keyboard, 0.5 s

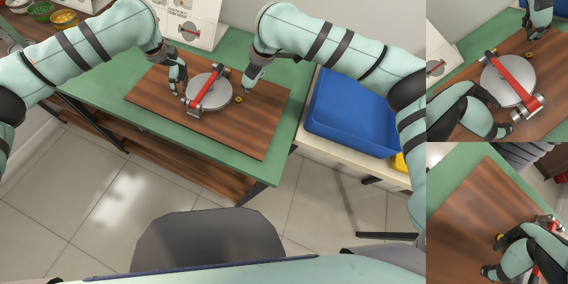R 132 429 409, 28 80 53, -61 57 -55, 18, tips 13 18 105, 13 60 105, 5 37 62. L -90 415 369, 4 90 -44, -42 -39 -82, 17, tips 13 -19 104, 13 -60 105, 5 -37 62. Base. Head -5 54. Camera 503, 1 90 43, 100 -1 0

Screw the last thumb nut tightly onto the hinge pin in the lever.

R> d13 f11 w3 i8 q27 l14 L> a10 f3 w14 k27 q13 l8
